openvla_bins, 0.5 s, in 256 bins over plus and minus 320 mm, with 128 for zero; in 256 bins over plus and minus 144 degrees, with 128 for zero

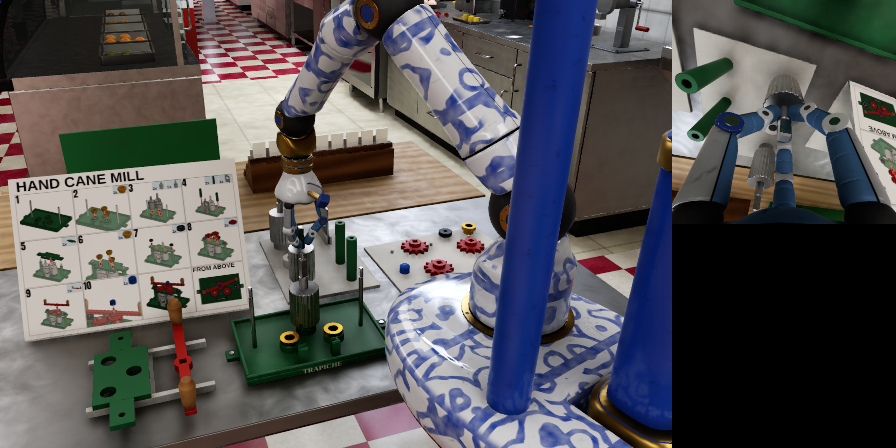R -71 29 1226, 2 90 44, -100 4 -5, 10, tips 0 -12 147, 11 6 146, -12 7 147. Base. Camera 689, -1 -90 -44

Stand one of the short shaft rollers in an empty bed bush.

134 112 110 128 128 128 28 128 130 126 125 126 125 131 126 125 128 128 128
